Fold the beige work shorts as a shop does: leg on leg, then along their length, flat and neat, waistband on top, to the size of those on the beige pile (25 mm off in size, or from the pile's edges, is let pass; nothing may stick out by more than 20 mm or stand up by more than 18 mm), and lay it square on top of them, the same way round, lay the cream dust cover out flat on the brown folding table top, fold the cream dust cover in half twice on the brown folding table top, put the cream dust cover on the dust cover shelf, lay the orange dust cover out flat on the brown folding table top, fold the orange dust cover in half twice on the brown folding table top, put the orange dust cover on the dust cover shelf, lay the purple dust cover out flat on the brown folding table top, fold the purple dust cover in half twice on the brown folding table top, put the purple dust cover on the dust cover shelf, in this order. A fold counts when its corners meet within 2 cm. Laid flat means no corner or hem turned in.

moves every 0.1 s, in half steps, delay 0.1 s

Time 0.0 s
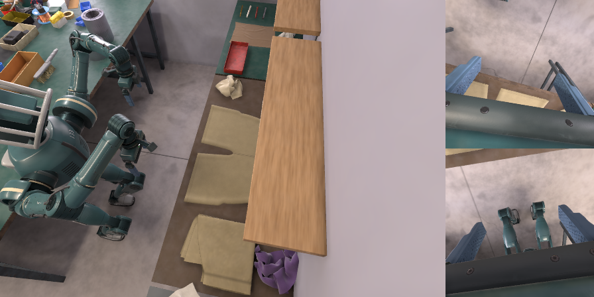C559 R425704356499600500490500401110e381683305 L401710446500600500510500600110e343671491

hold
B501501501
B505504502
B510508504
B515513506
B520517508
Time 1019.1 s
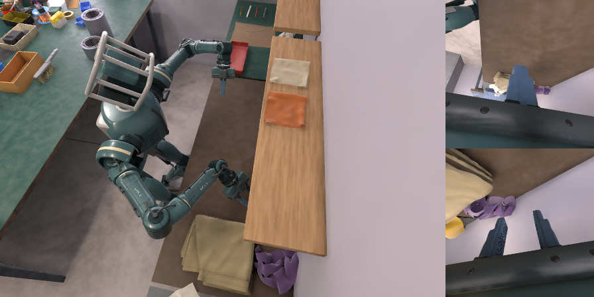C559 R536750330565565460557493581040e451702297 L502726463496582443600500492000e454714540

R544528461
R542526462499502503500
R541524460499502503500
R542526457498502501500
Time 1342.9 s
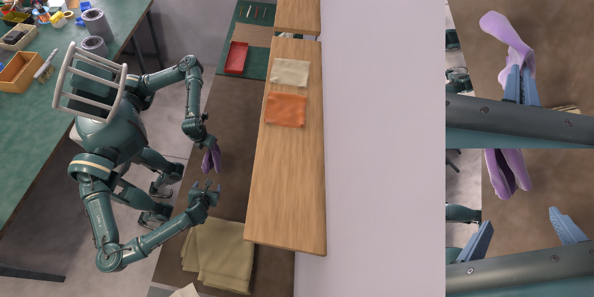C559 R487740349513564576599501483085e415715273 L489731389528594519582487444004e468675454

R506498538511500498500 L521494513504524495500
R508498537510500497500 L518496511504522495500
R507502533508500498500e510504506 L517498509504520495500
R505502525506500499500e510500506 L513498506504514495500
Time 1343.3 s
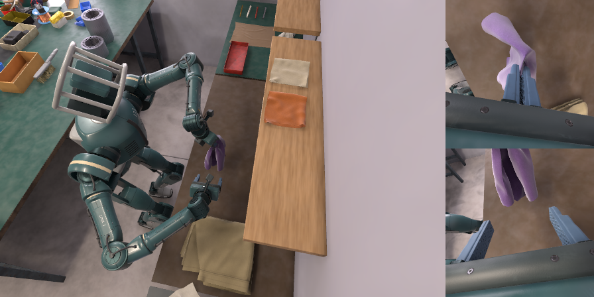C559 R489740357513558580599501483085e418717274 L494730392535592516570486430004e468676458

R503500517504500500500 L507498505503510498500
R501500509 L504500502
L503500501500502500500
L500500500
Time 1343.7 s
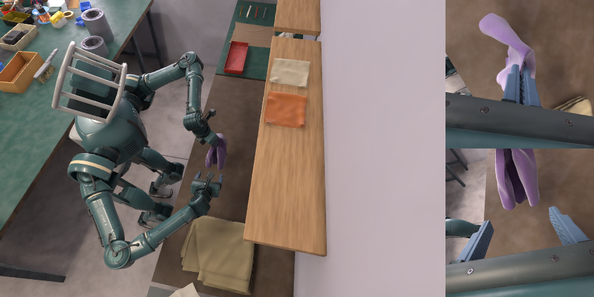C559 R489740360513557581599501483085e418717275 L495729393536592516567486427004e468675459

hold
hold
hold
hold
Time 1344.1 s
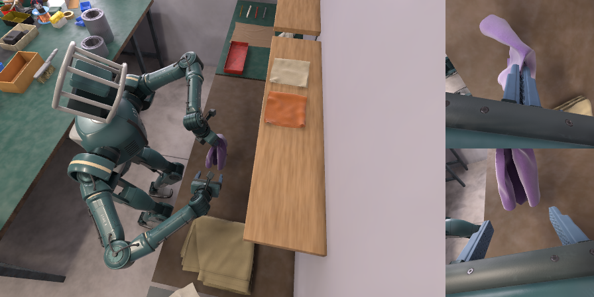C559 R489740359513557581599501483085e418717275 L495729393536592516567486427004e468675459

hold
hold
hold
hold
hold
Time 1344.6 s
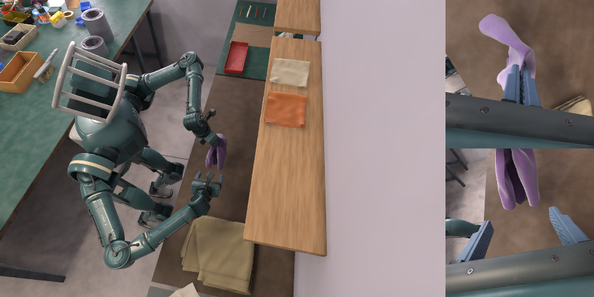C559 R489740359513557581599501483085e418717275 L495729393536592516567486427004e468675459

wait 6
R501504506502500499515
R504508514504500500500
R503512521506500499500
R503514526506500499500
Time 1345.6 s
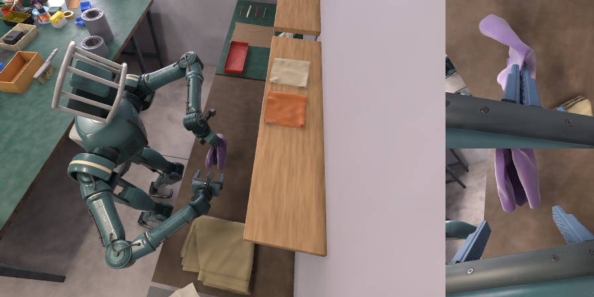C559 R489742362514554583599501483100e419718276 L495729393536592516567486427004e468675459

R504514528506500499500
R505514529506500499500
R505516529506502499500
R504514528506502499500
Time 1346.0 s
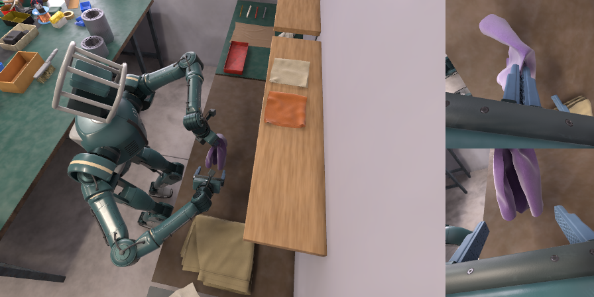C559 R490745368515550585598501483100e422722278 L495729393536592516567486427004e468675459

R503514529506500499500
R505514529506500499500
R505516529505500497500e513508511
R505516529503500498500
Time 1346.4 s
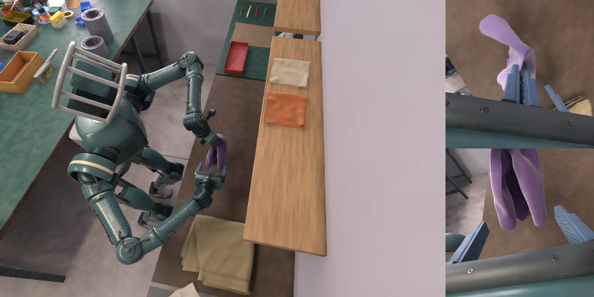C559 R491748375515546587599500483100e424725280 L495729393536592516567486427004e468675459

R505514529
R504514528503500501500
R505512525
R504510523502500499500
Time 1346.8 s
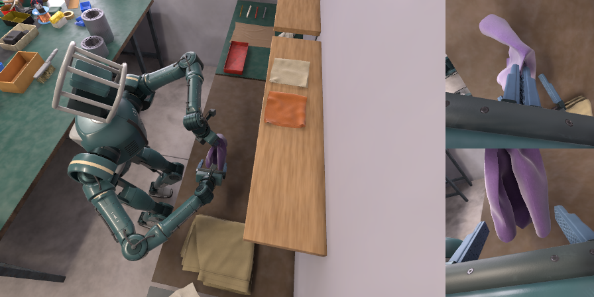C559 R492751381515545588599501483100e428727283 L495729393536592516567486427004e468675459

R503508517502500499500
R503506512
hold
hold
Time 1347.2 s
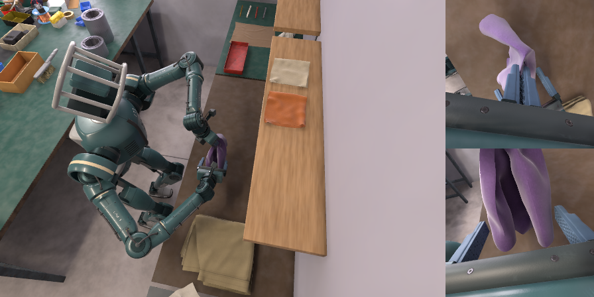C559 R493753384515544589599500483100e429728285 L495729393536592516567486427004e468675459

hold
hold
R500500500500500500460
R500500500500500500460
R500500500500500500460
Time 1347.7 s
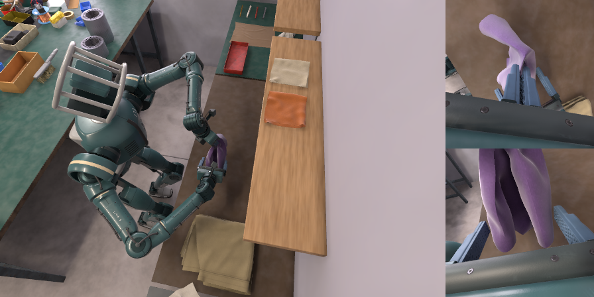C559 R493753384515544588599500483088e429728285 L495729393536592516567486427004e468675459

R500500500500500500460
R500500500500500500490
R500500500500500500490
R500500500500500500490
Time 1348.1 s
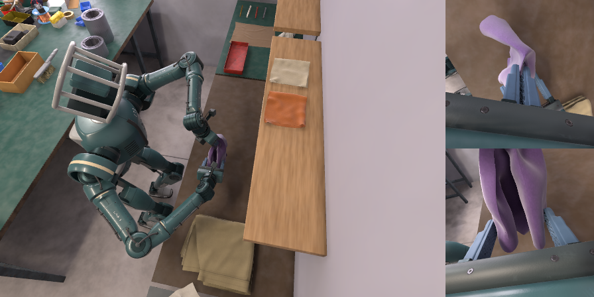C559 R493753384515544588599500483070e429728285 L495729393536592516567486427004e468675459

R500500500500500500490
R500500500500500500490
R500500500500500500490
R500500500500500500490
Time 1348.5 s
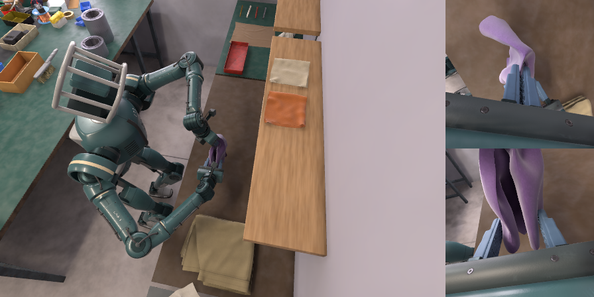C559 R493753384515544588599500483050e429728285 L495729393536592516567486427004e468675459

R500500500500500500490
R500500500500500500492
hold
hold
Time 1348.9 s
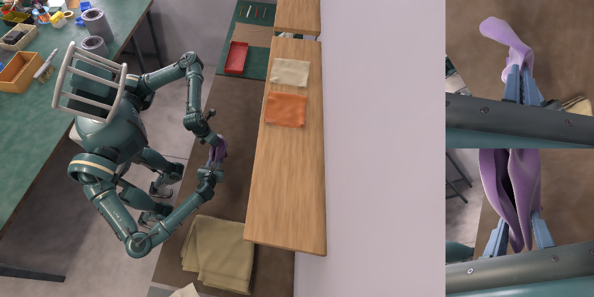C559 R493753384515544588599500483033e429728285 L495729393536592516567486427004e468675459

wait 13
R500500500500500500495
hold
hold
R500500500500500500495
hold
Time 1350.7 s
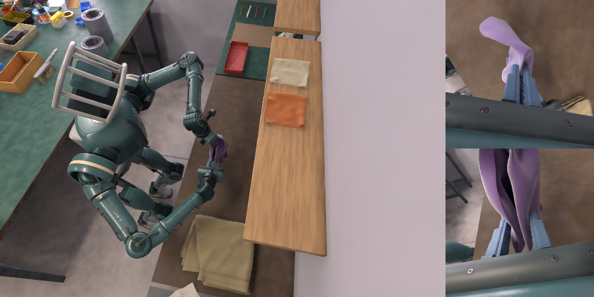C559 R493753384515544588599500483023e429728285 L495729393536592516567486427004e468675459

R500500500500500500495
hold
R500500500500500500495
hold
